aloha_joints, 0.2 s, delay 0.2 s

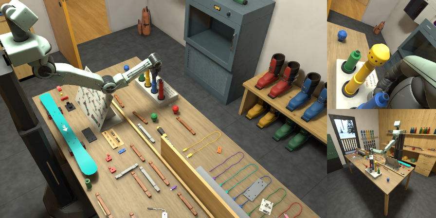R joints 10 47 66 32 -92 -54, 784 -2 1036, 0 0 -100, 63 78 0, 18, tips 20 36 148, 31 76 151, 5 71 149, -13 51 68. Torso joints 705. Base. Camera -78 -1359 2298, 40 58 -71, 82 -57 0
[0.171, 0.815, 1.151, 0.559, -1.609, -0.937, 0.16, 0.020, 0.036, 0.148, 0.031, 0.076, 0.151, 0.005, 0.071, 0.149, -0.013, 0.051, 0.068, 0.705, 0.000, 0.000, 0.000]

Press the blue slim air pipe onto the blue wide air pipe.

[0.171, 0.808, 1.141, 0.559, -1.594, -0.947, 0.03, 0.025, 0.076, 0.130, 0.027, 0.052, 0.141, 0.007, 0.053, 0.139, -0.013, 0.051, 0.068, 0.705, 0.000, 0.000, 0.000]
